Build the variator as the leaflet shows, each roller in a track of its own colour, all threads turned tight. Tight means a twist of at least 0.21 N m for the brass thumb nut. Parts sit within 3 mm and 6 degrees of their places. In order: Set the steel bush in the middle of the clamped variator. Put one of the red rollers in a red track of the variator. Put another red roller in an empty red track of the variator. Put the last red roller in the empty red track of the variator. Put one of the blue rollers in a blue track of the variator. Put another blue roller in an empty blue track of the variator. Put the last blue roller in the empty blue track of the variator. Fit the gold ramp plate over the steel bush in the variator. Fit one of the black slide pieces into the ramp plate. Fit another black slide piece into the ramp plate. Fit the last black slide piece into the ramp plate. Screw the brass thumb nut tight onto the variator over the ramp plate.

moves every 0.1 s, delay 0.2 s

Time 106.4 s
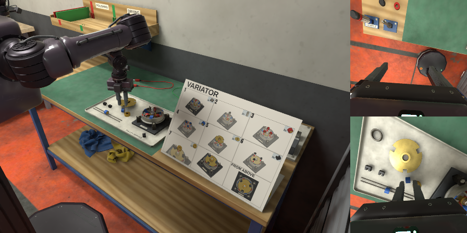C534 R435659502500600499599500485022e465557443 L299603545500600500586500449110e259519482

hold
R500505499
R500511499500501500500
R500513498
R500511498
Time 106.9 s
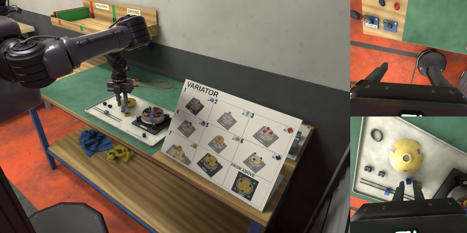C534 R435661502500600500599500485022e465558443 L299603545500600500586500449110e259519482

R500506498
hold
hold
R500499499500500500478
hold
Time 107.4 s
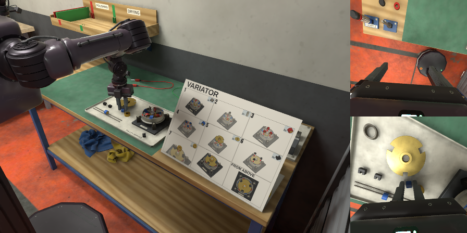C534 R435665502500600500599500484022e465561444 L299603545500600500586500449110e259519482

hold
hold
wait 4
R502489498501501500500
R505478497501504500500
R516467492500515500500e509482485
